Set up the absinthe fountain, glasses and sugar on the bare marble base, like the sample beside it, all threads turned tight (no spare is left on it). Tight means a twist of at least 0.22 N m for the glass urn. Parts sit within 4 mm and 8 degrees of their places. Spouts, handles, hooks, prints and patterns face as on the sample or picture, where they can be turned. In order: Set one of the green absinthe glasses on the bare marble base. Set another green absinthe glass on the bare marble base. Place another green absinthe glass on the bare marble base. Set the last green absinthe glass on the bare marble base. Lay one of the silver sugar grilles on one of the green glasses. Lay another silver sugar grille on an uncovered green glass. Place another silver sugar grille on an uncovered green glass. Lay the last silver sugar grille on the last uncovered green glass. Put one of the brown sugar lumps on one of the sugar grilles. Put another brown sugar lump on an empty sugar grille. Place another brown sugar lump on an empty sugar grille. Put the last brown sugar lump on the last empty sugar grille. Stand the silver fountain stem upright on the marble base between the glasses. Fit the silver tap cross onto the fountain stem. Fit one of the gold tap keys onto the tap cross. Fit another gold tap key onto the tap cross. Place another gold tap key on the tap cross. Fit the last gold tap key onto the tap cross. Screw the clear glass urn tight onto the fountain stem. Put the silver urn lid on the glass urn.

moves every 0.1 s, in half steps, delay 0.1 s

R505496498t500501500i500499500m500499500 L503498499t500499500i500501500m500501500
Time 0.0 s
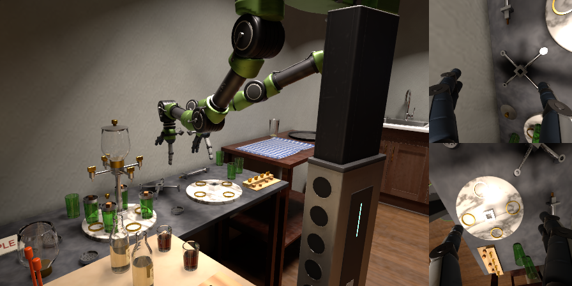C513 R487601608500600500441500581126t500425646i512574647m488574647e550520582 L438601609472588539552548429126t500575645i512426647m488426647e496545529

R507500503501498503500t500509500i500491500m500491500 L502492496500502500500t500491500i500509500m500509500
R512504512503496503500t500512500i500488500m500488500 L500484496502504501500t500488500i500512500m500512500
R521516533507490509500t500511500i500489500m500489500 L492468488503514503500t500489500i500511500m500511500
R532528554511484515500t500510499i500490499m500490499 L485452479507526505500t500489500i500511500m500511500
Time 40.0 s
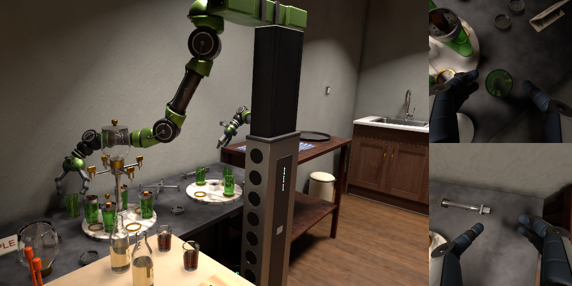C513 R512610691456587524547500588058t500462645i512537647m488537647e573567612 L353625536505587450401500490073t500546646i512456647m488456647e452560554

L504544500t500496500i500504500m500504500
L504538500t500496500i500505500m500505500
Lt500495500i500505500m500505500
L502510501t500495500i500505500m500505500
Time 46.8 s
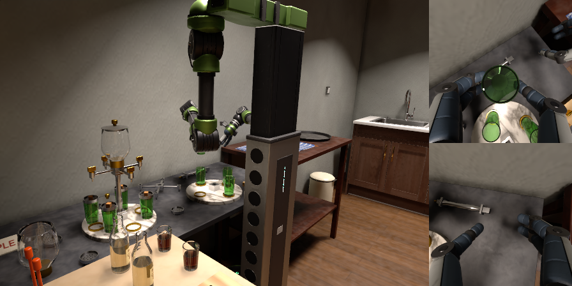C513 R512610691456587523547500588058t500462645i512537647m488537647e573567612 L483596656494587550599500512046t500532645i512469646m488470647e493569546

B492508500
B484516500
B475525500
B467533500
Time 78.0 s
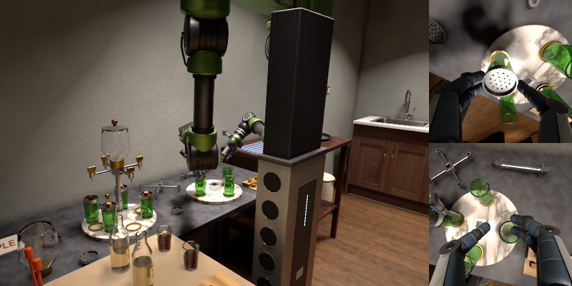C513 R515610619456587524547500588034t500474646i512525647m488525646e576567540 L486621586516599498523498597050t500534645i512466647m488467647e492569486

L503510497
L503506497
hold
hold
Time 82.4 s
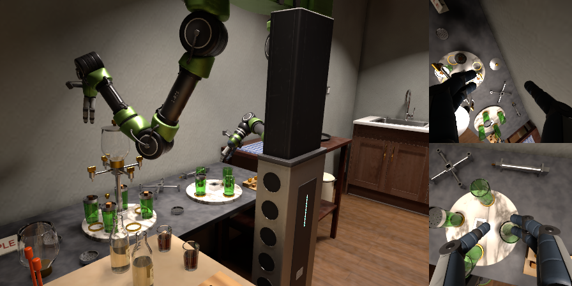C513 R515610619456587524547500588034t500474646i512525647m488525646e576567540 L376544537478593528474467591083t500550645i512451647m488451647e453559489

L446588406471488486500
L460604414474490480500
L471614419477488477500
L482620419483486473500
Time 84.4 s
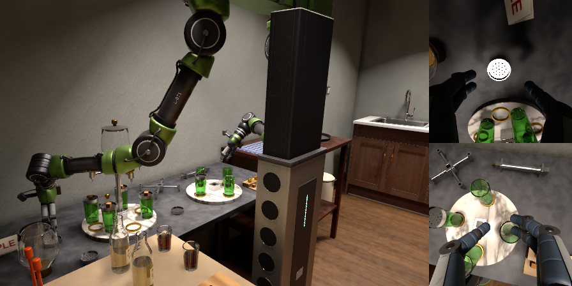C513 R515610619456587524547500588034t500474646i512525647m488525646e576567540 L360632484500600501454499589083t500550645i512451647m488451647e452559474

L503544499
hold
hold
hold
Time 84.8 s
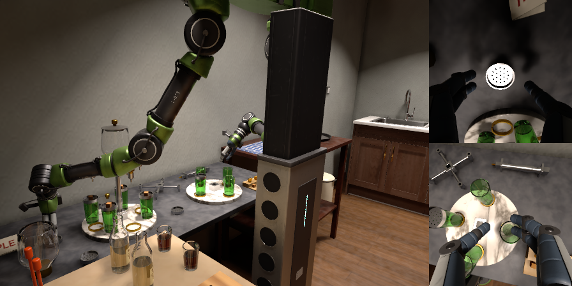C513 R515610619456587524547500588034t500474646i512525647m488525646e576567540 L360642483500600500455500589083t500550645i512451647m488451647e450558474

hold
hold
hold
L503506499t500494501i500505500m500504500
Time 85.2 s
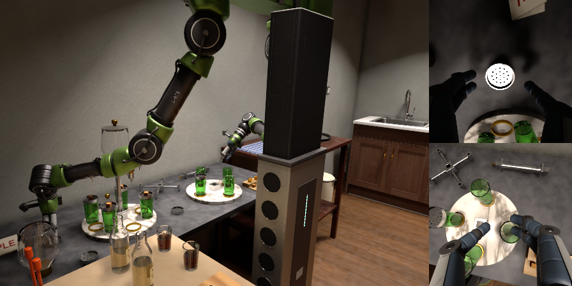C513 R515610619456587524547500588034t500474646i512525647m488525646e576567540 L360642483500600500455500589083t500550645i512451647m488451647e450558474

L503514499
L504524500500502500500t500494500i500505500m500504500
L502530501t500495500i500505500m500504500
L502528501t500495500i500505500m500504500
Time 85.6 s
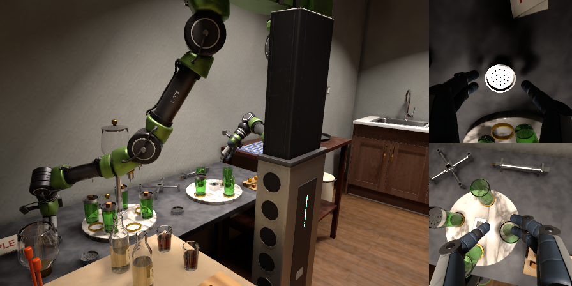C513 R515610619456587524547500588034t500474646i512525647m488525646e576567540 L360644483500600500455500589072t500544646i512455647m488454647e449558474

L502524501t500495500i500505500m500505500
L504514500499500502500t500495500i500505500m500505500
Lt500495500i500505500m500505500
Lt500495500i500505500m500505500
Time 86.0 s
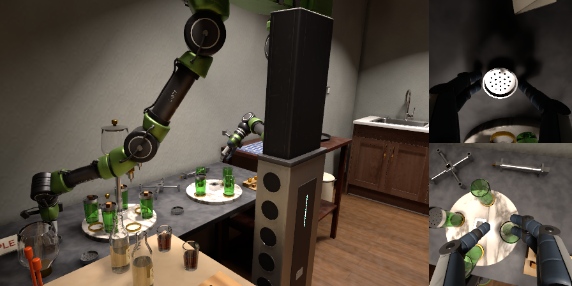C513 R515610619456587524547500588034t500474646i512525647m488525646e576567540 L360648483500600500455500590061t500539646i512461647m488460647e446556474

L502498501t500495500i500505500m500505500
Lt500495500i500505500m500505500
Lt500500499i500501500m500505500
Lt500501500m500501500
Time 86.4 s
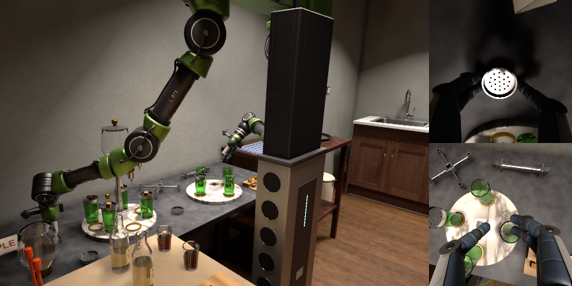C513 R515610619456587524547500588034t500474646i512525647m488525646e576567540 L360648483500600500455500590053t500534646i512465647m488465647e447557474

Lt500495499i500503499m500503499
L503490499t500489498i500506499m500505499
L503480499t500486497i500509498m500508498
L503462499t500488498
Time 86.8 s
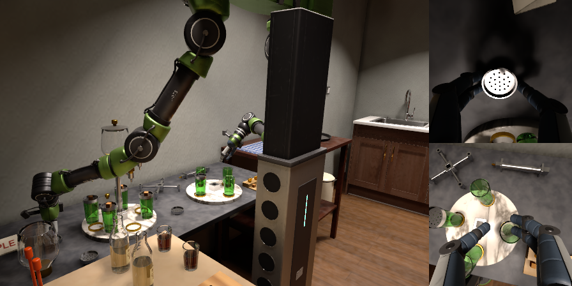C513 R515610619456587524547500588034t500474646i512525647m488525646e576567540 L360648483499600500455500590051t500533645i512465647m488466647e447557474

L502442501i500510498m500509498
L501418503501498503500i500510499m500509499
L500402506
L498392514503494508500
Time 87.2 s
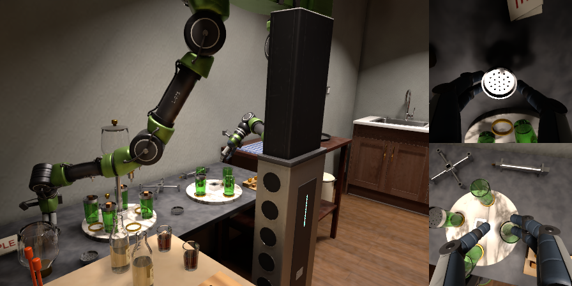C513 R515610619456587524547500588034t500474646i512525647m488525646e576567540 L360641483499600500455500589050t500533645i512465646m488466646e450559474

L495386524506492516500
L494382534509490521500
L493376543510490524500
L496372552511492526500
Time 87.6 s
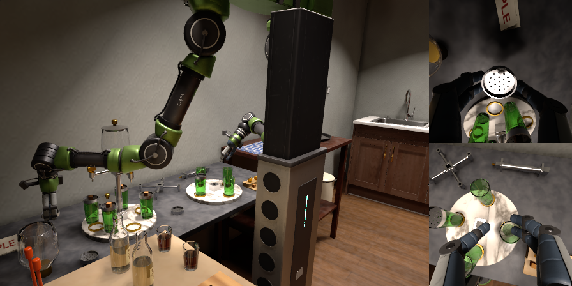C513 R515610619456587524547500588034t500474646i512525647m488525646e576567540 L358621487491600503452493587050t500533645i512465647m488466647e457562475

L500370558511496526500
L504370562511502526500
L509370567509506525500
L514372571505510524500
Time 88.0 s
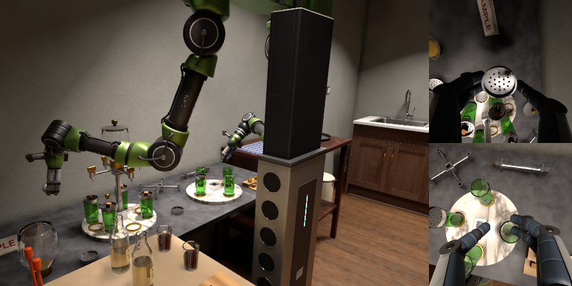C513 R515610619456587524547500588034t500474646i512525647m488525646e576567540 L357603495478597507451482586050t500533645i512465647m488466647e464564477

L519374575503512523500
L524378579502516522500
L531382582502518520500
L536386584500522520500
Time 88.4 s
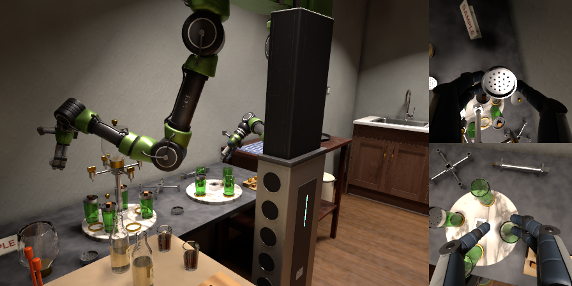C513 R515610619456587524547500588034t500474646i512525647m488525646e576567540 L360580509465593512461474588050t500533645i512465647m488466647e466565479

L542390587500522520500
L549396590499524519500
L554402594499526517500
L563410598498526516500
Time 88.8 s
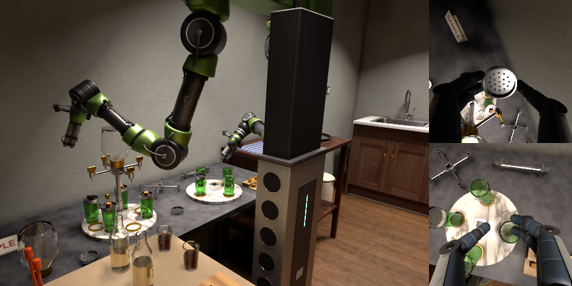C513 R515610619456587524547500588034t500474646i512525647m488525646e576567540 L366563523457589516475471592050t500533645i512465647m488466647e466565482

L570420598498528514500
L578432599497528512500
L586446601497528507500
L593464599498528504500
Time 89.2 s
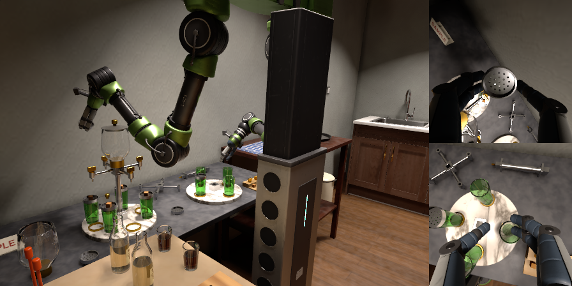C513 R515610619456587524547500588034t500474646i512525647m488525646e576567540 L375552537453586521489471595050t500533645i512465647m488466647e466565487

L598484597498526499500
L602508592499524493500
L605528587497520486500
L604548578497516481500
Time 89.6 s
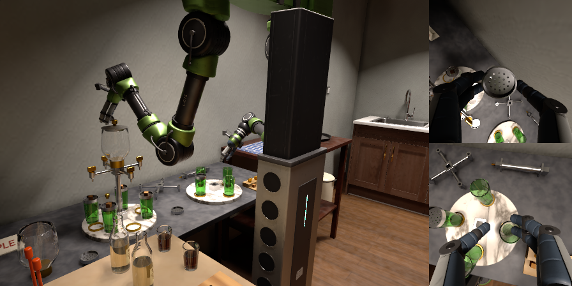C513 R515610619456587524547500588034t500474646i512525647m488525646e576567540 L392549555457586527505473596050t500533645i512465647m488466647e469565491

L602566566497512477500
L601582555495508474500
L598590545494506472500
L596600535494502472500
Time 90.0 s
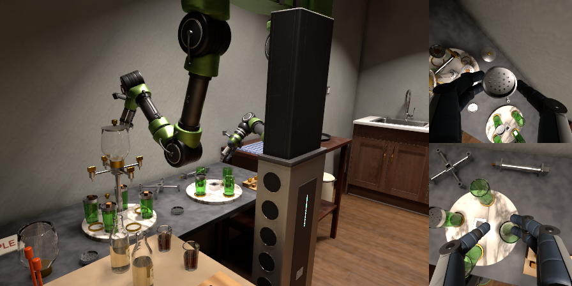C513 R515610619456587524547500588034t500474646i512525647m488525646e576567540 L407558565467591527508474596050t500533645i512465647m488466647e476566491

L593604526493500471500
L592608519493498471500
L593608510490496472500
L594610504487496473500
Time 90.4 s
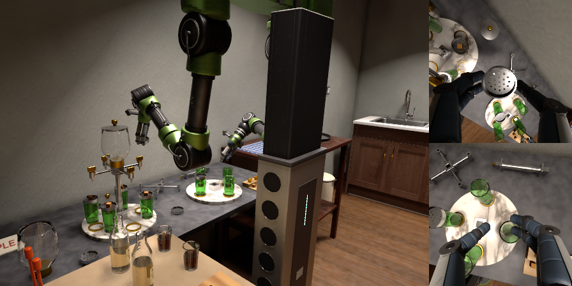C513 R515610619456587524547500588034t500474646i512525647m488525646e576567540 L422574570482596523504477597050t500533645i512465647m488466647e484568487

L595608500487496475500
L598606498485496479500
L600600498484498482500
L605588502481502488500
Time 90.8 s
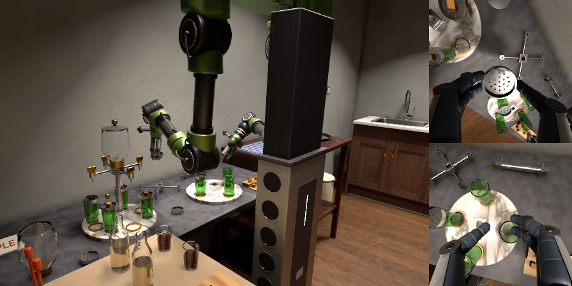C513 R515610619456587524547500588034t500474646i512525647m488525646e576567540 L439594571497599515499485599050t500533645i512465647m488466647e491569481

L604578504480508492500
L594562509481510499500
L579550509484512502500
L556534510
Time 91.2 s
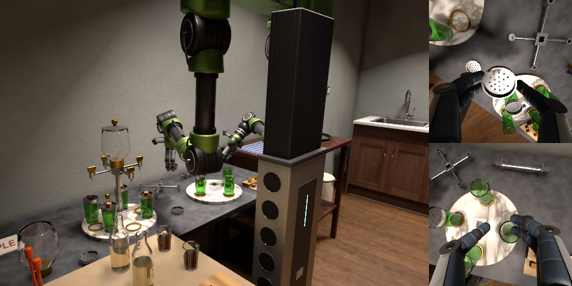C513 R515610619456587524547500588034t500474646i512525647m488525646e576567540 L453605571501600505501495600050t500533645i512465647m488466647e494569477

L536522506495506502500
L518512503497504501500
hold
hold
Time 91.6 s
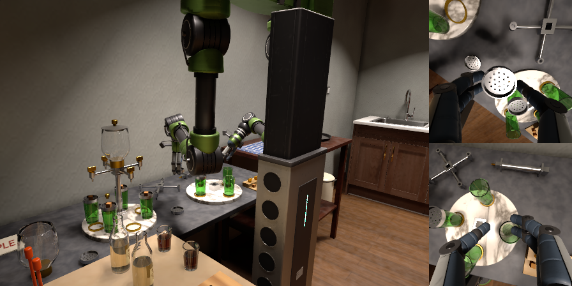C513 R515610619456587524547500588034t500474646i512525647m488525646e576567540 L461610573500600500505500600050t500533645i512465647m488466647e494569477

hold
B500499500
B502493500
B506481499
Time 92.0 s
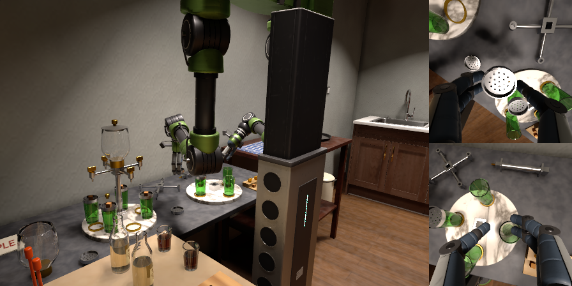C513 R515610619456587524547500588034t500474646i512525647m488525646e576567540 L461611573500600500506500600050t500533645i512465647m488466647e494569477

B511467499
B515455499
B518447499
B519442498
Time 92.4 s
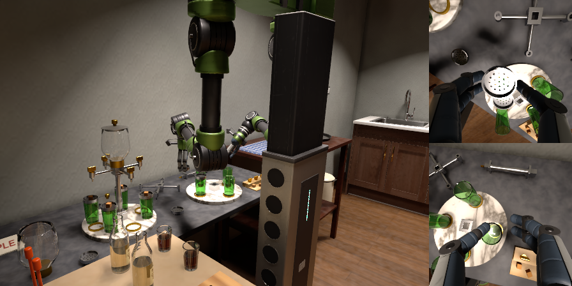C513 R522609633456587524547500588034t500474646i512525647m488525646e581567552 L468610586500600500506500600050t500533645i512465647m488466647e499569489

B520441498
B519443498
B517449499
B513459499
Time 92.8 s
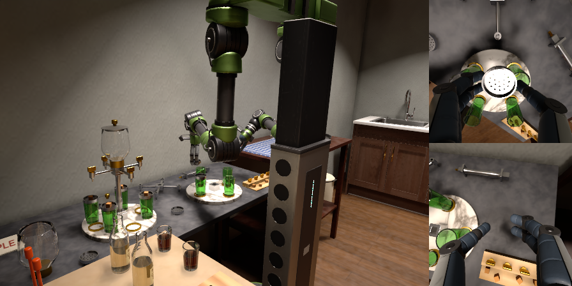C513 R534610658456587524548500588034t500474646i512525647m488525646e592567575 L479611612499600500507500600050t500533645i512465647m488466647e510569513

B509471499
B505484499
hold
hold
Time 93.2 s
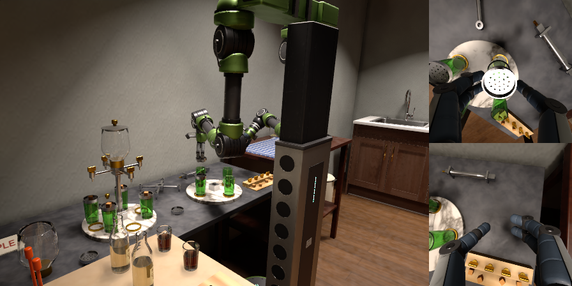C513 R539610668456587524548501588034t500474646i512525647m488525646e599567587 L485611622499600500507500600050t500533645i512465647m488466647e517569525

hold
hold
hold
hold
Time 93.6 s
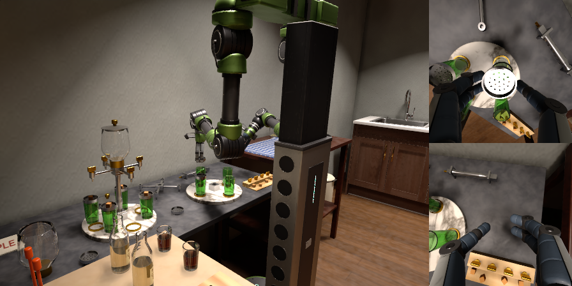C513 R538610667456587524548500588034t500474646i512525647m488525646e599567587 L484610621500600500507500600050t500533645i512465647m488466647e516569525

hold
hold
hold
hold
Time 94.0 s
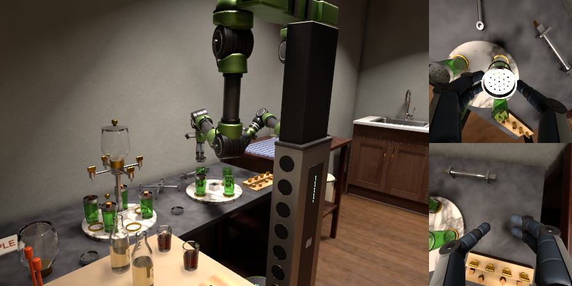C513 R539610668456587524548500588034t500474646i512525647m488525646e599567587 L484610622500600500507500600050t500533645i512465647m488466647e516569525

hold
hold
hold
L503504499
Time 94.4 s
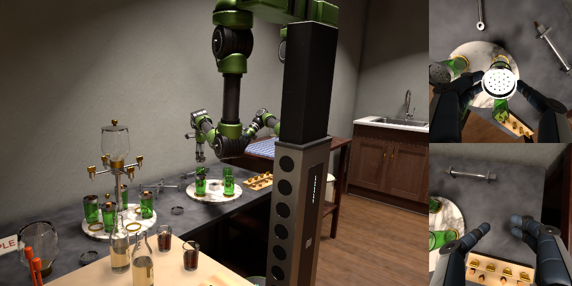C513 R539610667456587524548500588034t500474646i512525647m488525646e599567587 L484610621500600500507500600050t500533645i512465647m488466647e516569525

L503512499
L503522499
L503530499
L503530499
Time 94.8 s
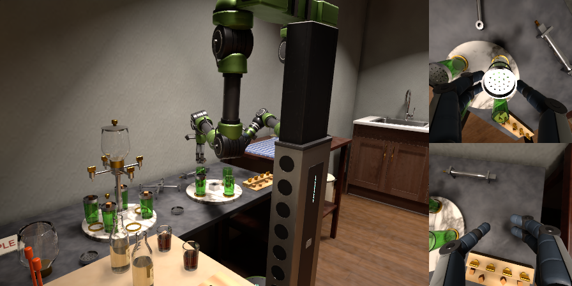C513 R539610667456587524548500588034t500474646i512525647m488525646e599567587 L484613621500600500507500600050t500533645i512465647m488466647e516569525

L503524499
L503516499
L503508499502498501500
hold
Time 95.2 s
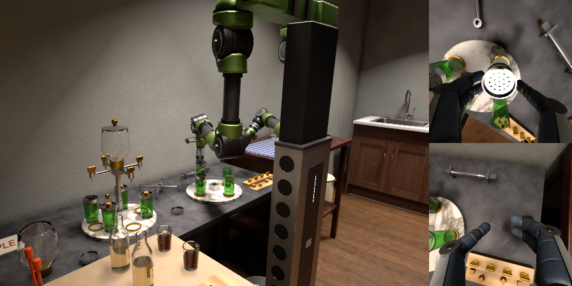C513 R539610667456587524548500588034t500474646i512525647m488525646e599567587 L485616622500600500507500600050t500533645i512465647m488466647e517569525

hold
hold
hold
L501502498499500502500
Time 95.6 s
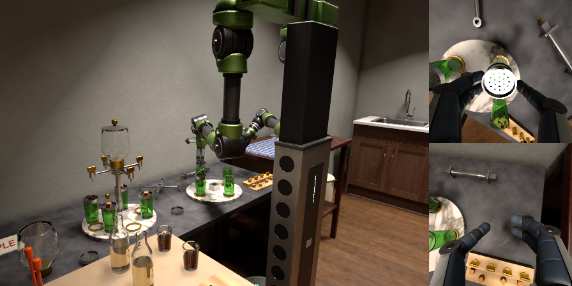C513 R539610667456587524548500588034t500474646i512525647m488525646e599567587 L485617622499600501506499600050t500533645i512465647m488466647e517569524

L501508498497500503500
L501510498
L501512498
L501512498499500502500
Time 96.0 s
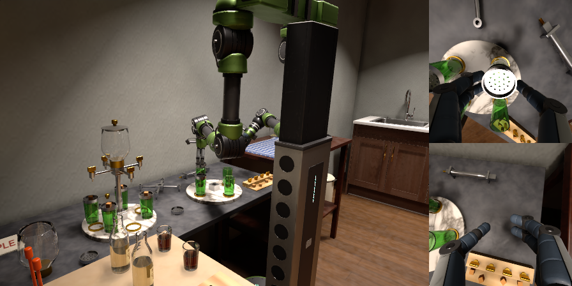C513 R539610667456587524548500588034t500474646i512525647m488525646e599567587 L485618622498600499506501600050t500533645i512465647m488466647e517569525

L501512498
L501512498
L503512497
L503512497
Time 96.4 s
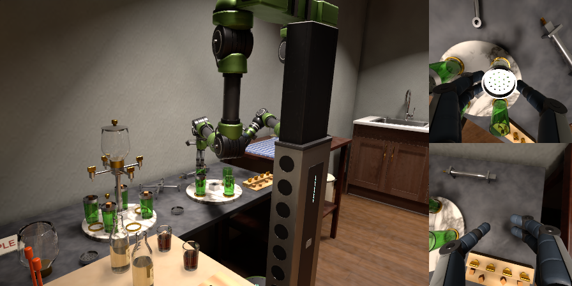C513 R539610667456587524548500588034t500474646i512525647m488525646e599567587 L485620622498600499506501600050t500533645i512465647m488466647e517569525

L501510498
L501506498
hold
hold
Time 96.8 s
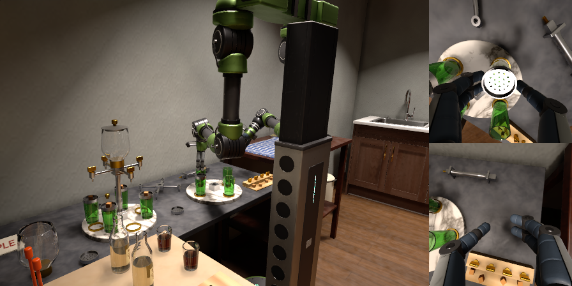C513 R539610667456587524548500588034t500474646i512525647m488525646e599567587 L485622622498600499506501600050t500533645i512465647m488466647e517569524

hold
Lt500495499i500505499m500504499
L501496498t500501500i500501500m500501500
L501490498t500501500i500498500m500498500
